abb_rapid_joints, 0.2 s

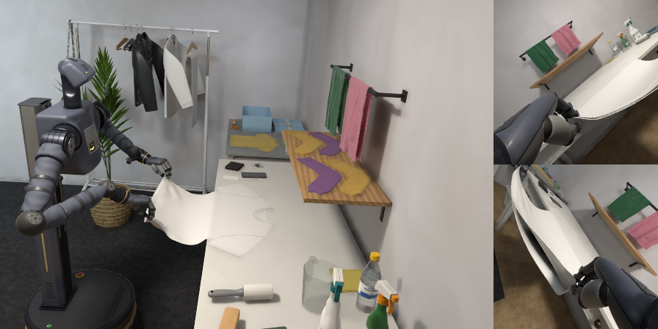R joints -3 57 -33 141 8 -53 28, 393 -192 185, 35 0 -94, 77 57 29, 0, tips 16 52 119, 21 60 126, 4 48 121, -12 51 122, -28 53 109. L joints -47 62 1 131 -47 -19 96, 392 260 185, 54 -17 -83, -79 24 -56, 0, tips 16 -47 121, 21 -59 126, 4 -55 124, -13 -50 122, -28 -52 109. Torso joints 689. Base. Camera 763 -1775 1042, 2 94 -35, 100 0 6
T_ROB_R: MoveAbsJ [-3.2,57.1,-32.7,141.5,8.4,-52.8,28.5], vmax, fine, tool0;
T_ROB_R: g_MoveTo 0.0;
T_ROB_R: Set_thumb [15.9,51.8,119.4];
T_ROB_R: Set_index [21.1,59.8,125.7];
T_ROB_R: Set_middle [4.2,48.1,120.8];
T_ROB_R: Set_ring [-12.4,51.5,121.7];
T_ROB_R: Set_little [-27.6,53.3,109.0];
T_ROB_L: MoveAbsJ [-46.7,62.1,1.3,131.2,-47.0,-18.8,96.2], vmax, fine, tool0;
T_ROB_L: g_MoveTo 0.0;
T_ROB_L: Set_thumb [16.3,-46.5,121.3];
T_ROB_L: Set_index [20.8,-58.8,126.3];
T_ROB_L: Set_middle [4.1,-54.9,124.4];
T_ROB_L: Set_ring [-12.7,-49.7,121.8];
T_ROB_L: Set_little [-27.9,-51.7,109.2];
Set_torso [688.6];
Set_base [0.0,0.0,0.0];

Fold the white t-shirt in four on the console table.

T_ROB_R: MoveAbsJ [2.0,57.0,-32.9,141.4,13.3,-55.4,27.3], vmax, fine, tool0;
T_ROB_R: Set_thumb [21.1,80.8,98.8];
T_ROB_R: Set_index [19.5,32.7,113.2];
T_ROB_R: Set_middle [4.6,45.5,119.4];
T_ROB_R: Set_ring [-12.4,51.4,121.7];
T_ROB_R: Set_little [-27.5,53.3,109.0];
T_ROB_L: MoveAbsJ [-44.7,66.7,1.4,132.1,-41.9,-21.4,95.8], vmax, fine, tool0;
T_ROB_L: Set_thumb [21.0,-80.7,98.4];
T_ROB_L: Set_index [19.4,-30.6,112.7];
T_ROB_L: Set_middle [4.8,-43.2,118.4];
T_ROB_L: Set_ring [-12.6,-49.6,121.8];
T_ROB_L: Set_little [-27.9,-51.6,109.2];
